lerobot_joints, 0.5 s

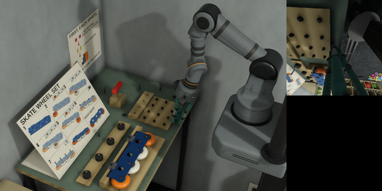R joints 89 -86 56 129 -37 -21 89, 383 -113 20, 16 20 -97, -68 -69 -25, 22. Torso joints 901. Base. Camera -27 1135 1304, 32 -68 -66, -90 -43 1
{"j1.pos": 89.0, "j2.pos": -85.9, "j3.pos": 55.8, "j4.pos": 128.8, "j5.pos": -37.3, "j6.pos": -20.6, "j7.pos": 88.7, "grip.pos": 17, "t1.pos": 900.9, "forward.pos": 0.0, "left.pos": 0.0, "turn_left.pos": 0.0}

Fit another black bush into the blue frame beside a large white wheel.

{"j1.pos": 68.8, "j2.pos": -81.5, "j3.pos": 39.2, "j4.pos": 136.6, "j5.pos": -34.6, "j6.pos": -1.0, "j7.pos": 98.4, "grip.pos": 14, "t1.pos": 900.8, "forward.pos": 0.0, "left.pos": 0.0, "turn_left.pos": 0.0}
